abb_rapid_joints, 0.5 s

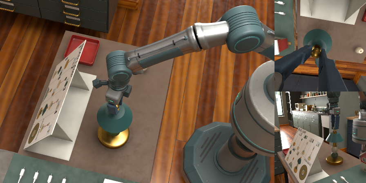R joints -44 47 71 0 62 -151, 517 466 1036, -1 -1 -100, 25 -97 1, 26. Torso joints 260. Base. Camera 187 976 2241, 22 -43 -88, -81 -58 8
MoveAbsJ [-43.7,47.3,71.3,0.1,62.1,-151.1], vmax, fine, tool0;
g_MoveTo 25.7;
Set_torso [259.8];
Set_base [0.0,0.0,0.0];

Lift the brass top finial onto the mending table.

MoveAbsJ [-43.7,47.0,71.6,0.1,61.8,-151.6], vmax, fine, tool0;
g_MoveTo 20.8;
